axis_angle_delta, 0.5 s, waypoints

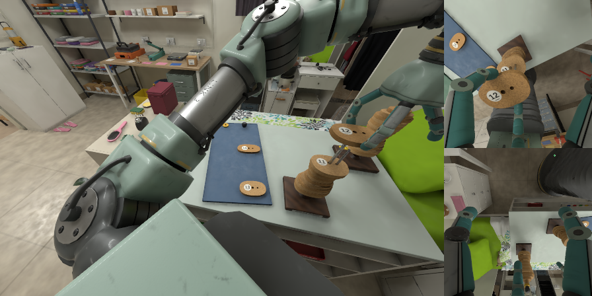R 465 -369 431, 0 0 -100, 0 100 0, 142, tips 0 -82 147, 71 41 147, -71 41 147. L 509 -16 322, -3 4 -100, 51 -86 -5, 120, tips 0 112 126, 41 -22 147, -41 -22 147. Base. Head 43 45. Camera 86 53 541, 51 48 -71, 68 -73 0

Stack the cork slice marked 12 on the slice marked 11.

right position: 0.0 0.0 0.0; rotation: -0.62 -0.78 -0.08 0.1
left position: 0.0 0.0 -4.4; rotation: -0.77 -0.56 -0.30 0.4; gripper: 10.6; thumb: 0.0 0.0 0.0; index: -2.4 0.3 -0.4; middle: 2.4 0.3 -0.5
